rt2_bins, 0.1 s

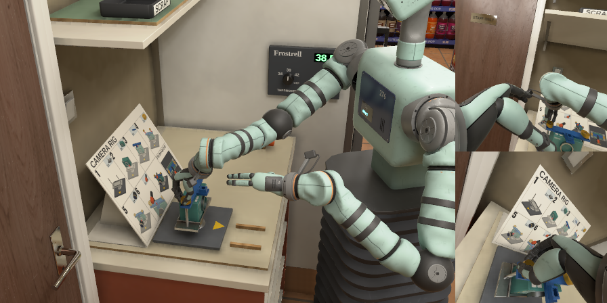R 583 -53 161, 0 0 -100, 61 -79 0, 12, tips 23 31 102, 18 53 104, 2 57 105. L 436 89 294, 26 -86 -45, -96 -16 -25, 81, tips 13 10 103, 18 -89 104, 3 -89 105. Base. Camera 695 1130 952, -17 -86 -48, -98 20 -1

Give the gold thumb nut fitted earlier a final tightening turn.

0 128 128 128 128 128 119 255 127 127 129 128 128 128 128 127 127 128 128 128 128 128 128 0 128 128 128 128 128 128 128 128 128 128 128 128
